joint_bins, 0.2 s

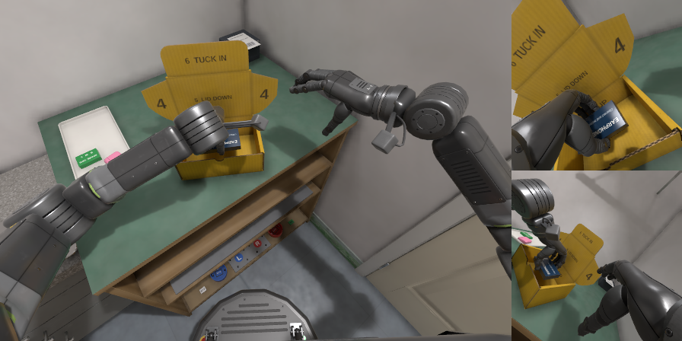R joints 34 48 -22 120 68 -48 -4, 492 -151 1016, 40 41 -82, 57 59 57, 96, tips 15 -12 123, 21 106 124, 4 106 125, -12 107 122, -28 104 102. L joints 54 24 -59 111 14 -96 66, 515 64 910, 17 2 -98, -98 -10 -17, 51, tips 15 -11 124, 21 -77 125, 4 -77 125, -13 -77 121, -27 -73 110. Torso joints 284. Base. Head -2 52. Camera 89 -17 1365, 58 -1 -82, -4 -100 -1

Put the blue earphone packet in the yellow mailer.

128 128 128 128 128 128 128 255 128 128 128 128 128 128 128 128 128 128 128 128 128 128 128 126 127 124 116 134 136 128 96 128 128 128 128 128 128 128 128 128 128 128 128 128 128 128 127 128 128 128 128 128
